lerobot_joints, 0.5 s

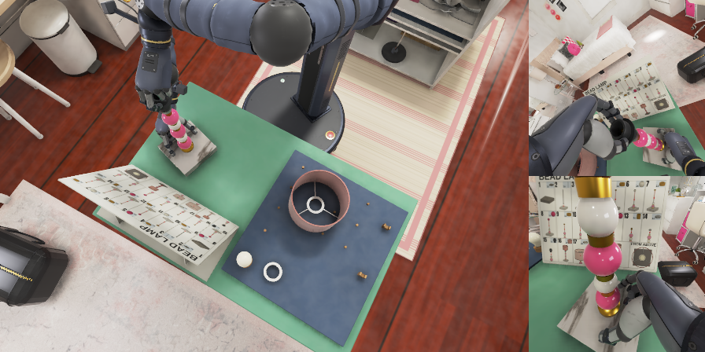R joints 55 22 -96 73 39 -16 77, 551 41 42, -14 57 -81, 97 23 0, 59, tips 16 -4 124, 15 98 125, 6 43 75, -10 41 66, -22 39 59. L joints 116 13 -116 98 80 -87 122, 549 56 353, 0 0 -100, -78 -63 0, 31, tips 15 -23 124, 24 -69 126, 6 -69 125, -10 -40 59, -21 -40 53. Torso joints 742. Base. Camera 602 554 1081, -18 -24 -95, -80 60 0
{"right_j1.pos": 55.0, "right_j2.pos": 22.3, "right_j3.pos": -95.7, "right_j4.pos": 73.3, "right_j5.pos": 39.5, "right_j6.pos": -16.0, "right_j7.pos": 77.1, "right_grip.pos": 62, "right_thumb_x.pos": 15.8, "right_thumb_y.pos": -3.8, "right_thumb_z.pos": 123.9, "right_index_x.pos": 14.8, "right_index_y.pos": 97.7, "right_index_z.pos": 125.0, "right_middle_x.pos": 6.2, "right_middle_y.pos": 43.4, "right_middle_z.pos": 74.6, "right_ring_x.pos": -9.8, "right_ring_y.pos": 40.7, "right_ring_z.pos": 66.2, "right_little_x.pos": -21.6, "right_little_y.pos": 39.2, "right_little_z.pos": 59.2, "left_j1.pos": 115.9, "left_j2.pos": 12.7, "left_j3.pos": -115.7, "left_j4.pos": 98.2, "left_j5.pos": 80.5, "left_j6.pos": -86.6, "left_j7.pos": 121.6, "left_grip.pos": 33, "left_thumb_x.pos": 15.4, "left_thumb_y.pos": -22.6, "left_thumb_z.pos": 124.4, "left_index_x.pos": 23.9, "left_index_y.pos": -69.0, "left_index_z.pos": 125.6, "left_middle_x.pos": 6.1, "left_middle_y.pos": -69.1, "left_middle_z.pos": 125.4, "left_ring_x.pos": -9.5, "left_ring_y.pos": -40.3, "left_ring_z.pos": 59.0, "left_little_x.pos": -21.2, "left_little_y.pos": -39.5, "left_little_z.pos": 53.4, "t1.pos": 742.4, "forward.pos": 0.0, "left.pos": 0.0, "turn_left.pos": 0.0}

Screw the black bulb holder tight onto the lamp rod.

{"right_j1.pos": 53.6, "right_j2.pos": 22.0, "right_j3.pos": -95.3, "right_j4.pos": 71.9, "right_j5.pos": 38.0, "right_j6.pos": -15.5, "right_j7.pos": 76.8, "right_grip.pos": 59, "right_thumb_x.pos": 5.2, "right_thumb_y.pos": -3.3, "right_thumb_z.pos": 122.8, "right_index_x.pos": 13.3, "right_index_y.pos": 95.0, "right_index_z.pos": 125.3, "right_middle_x.pos": 6.2, "right_middle_y.pos": 43.4, "right_middle_z.pos": 74.7, "right_ring_x.pos": -9.8, "right_ring_y.pos": 40.7, "right_ring_z.pos": 66.4, "right_little_x.pos": -21.4, "right_little_y.pos": 39.2, "right_little_z.pos": 59.2, "left_j1.pos": 114.4, "left_j2.pos": 31.5, "left_j3.pos": -114.9, "left_j4.pos": 108.0, "left_j5.pos": 72.6, "left_j6.pos": -52.0, "left_j7.pos": 64.6, "left_grip.pos": 17, "left_thumb_x.pos": 16.5, "left_thumb_y.pos": -42.6, "left_thumb_z.pos": 118.6, "left_index_x.pos": 22.6, "left_index_y.pos": -58.9, "left_index_z.pos": 123.3, "left_middle_x.pos": 6.1, "left_middle_y.pos": -60.1, "left_middle_z.pos": 122.3, "left_ring_x.pos": -10.5, "left_ring_y.pos": -41.8, "left_ring_z.pos": 56.1, "left_little_x.pos": -21.3, "left_little_y.pos": -41.0, "left_little_z.pos": 50.8, "t1.pos": 741.9, "forward.pos": 0.1, "left.pos": 0.0, "turn_left.pos": 0.0}
